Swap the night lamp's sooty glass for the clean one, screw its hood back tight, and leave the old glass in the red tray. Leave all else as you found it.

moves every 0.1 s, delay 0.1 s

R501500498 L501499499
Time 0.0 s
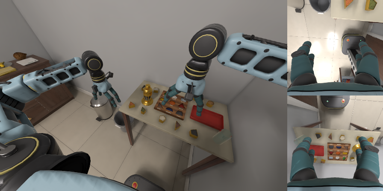C545 R538573311500600500408500539112t519434631i519566631m481566631r481434631e595529261 L449598341500600500592500461112t519566631i519434631m481434631r481566631e391554293 E523544

B502503500
B506510499
B511520498
R498500502 L498501501 B517530497
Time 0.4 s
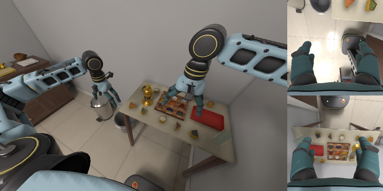C544 R537573311500600500408500539112t519434631i519566631m481566631r481434631e595529262 L449598342500600500592500461112t519566631i519434631m481434631r481566631e391555294 E523544

B522540497
B526547496
B529552496
B532556496
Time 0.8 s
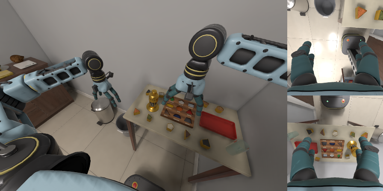C545 R538573311500600500408500539112t519434631i519566631m481566631r481434631e597529259 L449598342500600500592500461112t519566631i519434631m481434631r481566631e393554291 E523544

B533558495
B533558495
B531555495
B529552496
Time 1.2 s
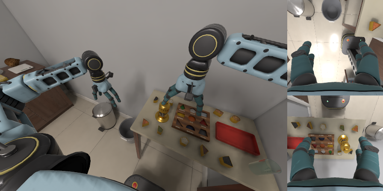C545 R538573311500600500408500539112t519434631i519566631m481566631r481434631e597529258 L449598341500600500592500461112t519566631i519434631m481434631r481566631e393554290 E523544

B526546496
B522539497
B517530497
B512521498
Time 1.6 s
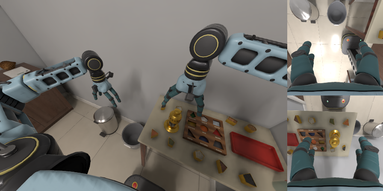C545 R538573310500600500408500539112t519434631i519566631m481566631r481434631e597529259 L450598341500600500592500461112t519566631i519434631m481434631r481566631e393554291 E523544

B506511499
hold
hold
hold
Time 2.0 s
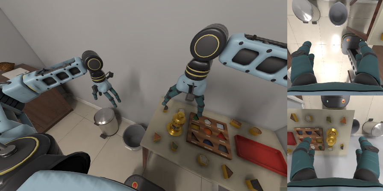C545 R538573310500600500408500539112t519434631i519566631m481566631r481434631e596529261 L450598341500600500592500461112t519566631i519434631m481434631r481566631e391554293 E523544

hold
hold
hold
hold
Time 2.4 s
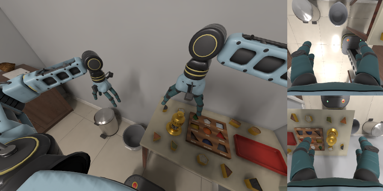C545 R538573311500600500408500539112t519434631i519566631m481566631r481434631e595529261 L449598341500600500592500461112t519566631i519434631m481434631r481566631e391554293 E523544

hold
E497500
E481502
E453505
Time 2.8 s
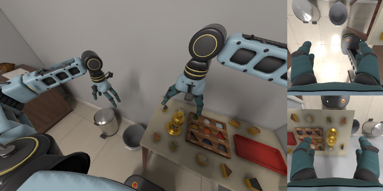C545 R537573311500600500408500539112t519434631i519566631m481566631r481434631e595529262 L449598341500600500592500461112t519566631i519434631m481434631r481566631e390554293 E523544

E418509
E388512
E368514
E361515
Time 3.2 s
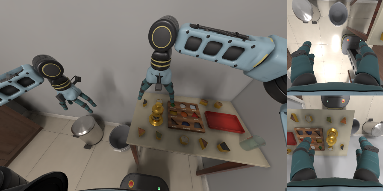C547 R507572319500600500400500505112t519434631i519566631m481566631r481434631e578528292 L414597317500600500600500495112t519566631i519434631m481434631r481566631e376554251 E503547

E369514
E392512
E426508
hold
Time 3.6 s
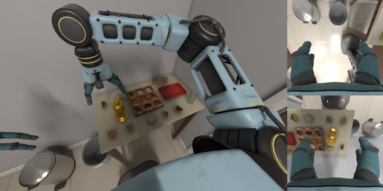C550 R460571310500600500412500453112t519434631i519566631m481566631r481434631e535527324 L381596261500600500588500547112t519566631i519434631m481434631r481566631e382552185 E472550

hold
hold
hold
hold
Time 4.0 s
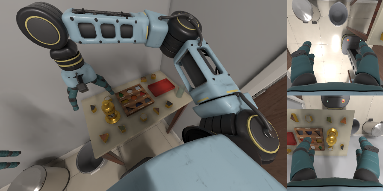C551 R453571306500600500416500445112t519434631i519566631m481566631r481434631e526527327 L379596249500600500584500555112t519566631i519434631m481434631r481566631e387552174 E467550

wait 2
L502500501500501500500
L505502506501505499500
L511506515503512498500
L519511526505520496500
L530516538509529493500e493517525
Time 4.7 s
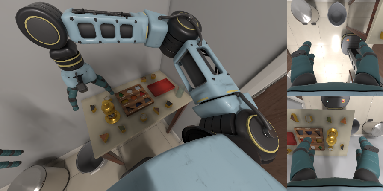C551 R453571306500600500416500445112t519434631i519566631m481566631r481434631e526527327 L380597252501600501587498550112t519566631i519434631m481434631r481566631e386553176 E467550

L541521547513537490500e493528530
L553526553518543487500e495537533
L564527556523546484500e500546533
L572526556530545481500e508557531
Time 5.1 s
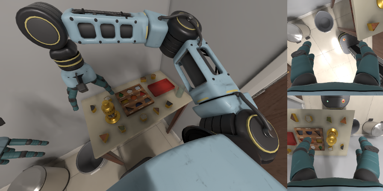C551 R453571306500600500416500445112t519434631i519566631m481566631r481434631e526527326 L396605270518598513598482503112t519566631i519434631m481434631r481566631e383565188 E467550

L575521553535542479500e517564525
L571517548540535478500e528570516
L561512541543526478500e538571506
L547510534544516480500e548569496
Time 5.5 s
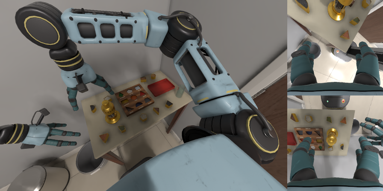C551 R453571306500600500416500445112t519434631i519566631m481566631r481434631e526527326 L419612286547583530582470452112t519566631i519434631m481434631r481566631e388582195 E467550

L530510526542505483500e554563488
L514512518538497487500e558553482
L501516511532490491500e557543479
L493519504524487495500e553531479
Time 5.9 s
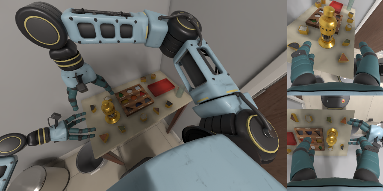C551 R453571306500600500416500445112t519434631i519566631m481566631r481434631e526527326 L432615298567548556569485430112t519566631i519434631m481434631r481566631e405604192 E467550

L489520499518486498500e545522481
L489517496512489500500e534514485
L492512496507492500500e522508491
hold
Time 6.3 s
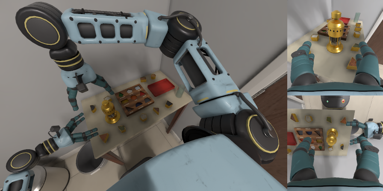C551 R453571306500600500416500445112t519434631i519566631m481566631r481434631e526527327 L428621299560528575579498438112t519566631i519434631m481434631r481566631e421613186 E467550

hold
hold
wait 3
L502499499
hold
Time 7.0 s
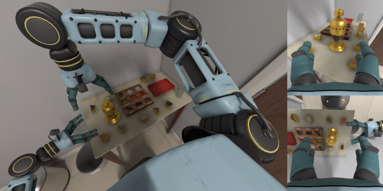C551 R453571306500600500416500445112t519434631i519566631m481566631r481434631e526527327 L427622298557526578581500441112t519566631i519434631m481434631r481566631e424614185 E467550

L502499499
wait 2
R500505503500502500500t500512500i500488500m500488500r500512500 Lt500488500i500512500m500512500r500488500
R499511508500505500500
R498520515500510500500t500511499i500489499m500489499r500511499 Lt500489500i500511500m500511500r500489500
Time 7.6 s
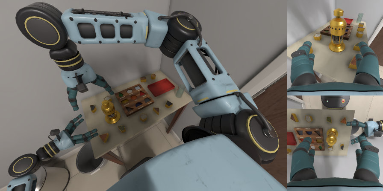C551 R453571306500600500416500446110t519437632i519563632m481563632r481437632e526527327 L427622298557526578581500441110t519563632i519437631m481437631r481564631e424614184 E467550

R497526521500514500500t500510499i500490499m500490499r500510499 Lt500493500i500507500m500507500r500493500
R496532525500517500500t500507500i500493500m500493500r500507500 Lt500493500i500511501m500511501r500489501
R496536528501518500500t500508501i500488501m500488501r500512501 Lt500497500i500503500m500503500r500497500
R496535526501518501500t500504500i500496500m500496500r500504500
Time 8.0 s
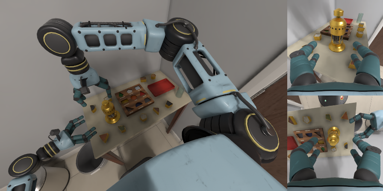C551 R451580313501600499409500459081t519452631i519549631m481549631r481451631e526531328 L427622298557526578581500441084t519550631i519449632m481449632r481551632e424614184 E467550

R497532524501516501500t500509500i500487500m500487500r500513500e499511503 Lt500489500i500516500m500516500r500484500
R498525518501512501500t500519498i500473496m500473496r500527496e499509502 Lt500499499i500501499m500501499r500499499
R499516513500508501500t500498500i500501500m500501500r500498500 Lt500493500i500511500m500511500r500489500
R500508506500505500500t500492500 Lt500505500i500493499m500493499r500507499
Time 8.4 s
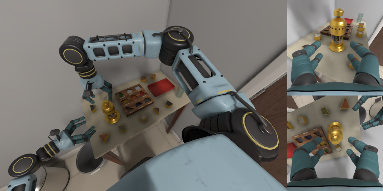C551 R450591322500600500403500477055t519464631i519535631m481535631r481465631e526536329 L427622298557527578581500441068t519543631i519459632m481459632r481541632e424614184 E467550

R500503502
hold
hold
Lr500501500
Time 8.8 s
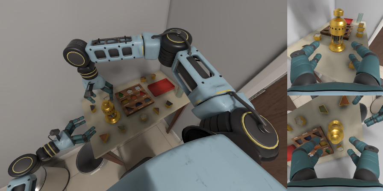C551 R449593323501600500402501482070t519456631i519542632m481542632r481457632e525537330 L427622298557526578581500441078t519547631i519453631m481453631r481547631e424614184 E467550

hold
hold
R502499500
R502499499
R502499499
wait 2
R501502500500503501500 L507503505
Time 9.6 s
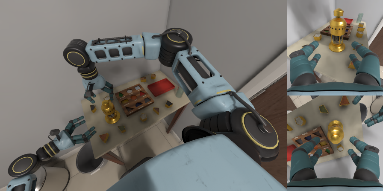C551 R450593323501600500402501481071t519456631i519543631m481543631r481456632e526537330 L427622298557526578581500441080t519548631i519452631m481452631r481548631e424614184 E467550

R501505500500506501500 L514508512
R501509500500511500500 L524514522
R501513500500514500500 L531518528
R501519499500517500500 L534519532500500501500
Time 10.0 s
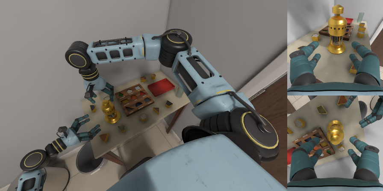C551 R449596324500600500400500493071t519456631i519543631m481543631r481456632e526538330 L434626305557526578581500441080t519548631i519452631m481452631r481548631e427616189 E467550

R501525499500519500500 L533518533
R501531499500520500500 L529516532
R500534499500520500500e497512501 L525514530
R501535499500519500500e495510500 L521512526
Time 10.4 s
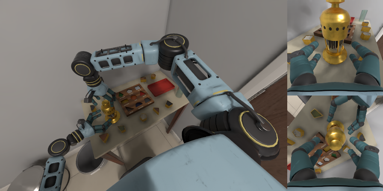C551 R449605323501600500401501513071t519456631i519543631m481543631r481456632e525541330 L443632315557527578581500441080t519548631i519452631m481452631r481548631e430618196 E467550

R501532499501517501500e496510500 L516509521
R501525499501514501500 L510506512
R501517499500510501500 L505502505
R501509499500505500500
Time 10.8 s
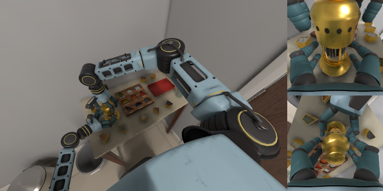C551 R449615323500600500405500533071t519456631i519543631m481543631r481456632e524544330 L448635322557527578581500441080t519548631i519452631m481452631r481548631e432619204 E467550

hold
hold
Rt500506500i500495500m500495500r500505500 Lt500495500i500506500m500506500r500494500
Rt500512500i500489500m500489500r500511500 Lt500489500i500512500m500512500r500488500
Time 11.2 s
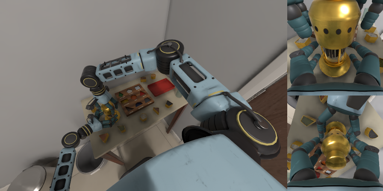C551 R449617323500600500406500535071t519456631i519543631m481543631r481456632e524545330 L448635322557527578581500441080t519548631i519452631m481452631r481548631e433619204 E467550

Rt500512500i500489500m500489500 Lt500489500i500512500m500512500r500488500
Rt500505500i500499500m500490500r500511500 Lt500489500i500512500m500512500r500488500
Rt500501500m500500499r500500499 Lt500488500i500512500m500499500r500501500
Rt500511498i500483497m500484497r500515497 Lt500496499i500508499m500510499r500490499
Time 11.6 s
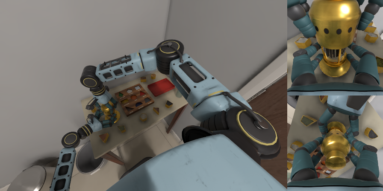C551 R449617323500600500406500535058t519465631i519539632m481537632r481465632e524545330 L448635322557527578581500441053t519535632i519465631m481460631r481539631e433619204 E467550

Rt500522495i500465491m500467491r500531491 Lt500487496i500521494m500529494r500472494
Rt500529491i500455483m500455483r500542484 Lt500477492i500536486m500544486r500458486
Lt500475492i500537485m500546484r500455484
Ri500457484m500458483 Lt500479494
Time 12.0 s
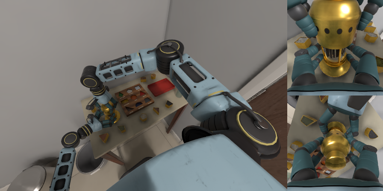C551 R449617323500600500406500535053t519467631i519536631m481535631r481467631e524546330 L448635322557527577580500440044t518530629i519470630m481461631r481538631e433619204 E467550

Lr500455483
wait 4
R499498499 L499499499
hold
hold
hold
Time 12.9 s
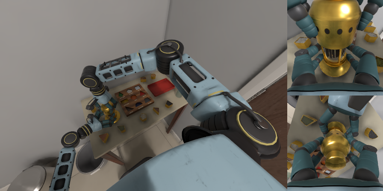C551 R449617323500600500406500534053t519467630i519536631m481535631r481467631e523546330 L448635322557527577580500440044t518530629i519470630m481461631r481538631e432619204 E467550

hold
R500501499500499500500
R501503499500495500500
R501504499500488500500
R500505499500482500500
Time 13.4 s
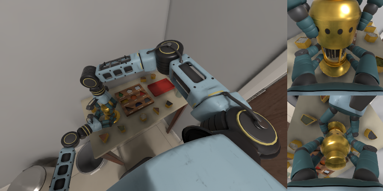C551 R449617323500600500405500531053t519467630i519536631m481534631r481467631e523546330 L448635322557527577580500441044t518530629i519470630m481462631r481538631e432619204 E467550

R500505499500478500500
R500504499500476500500 L500499499
R501503499500475500500 Lt500480495m500543485
R501502499500475500500
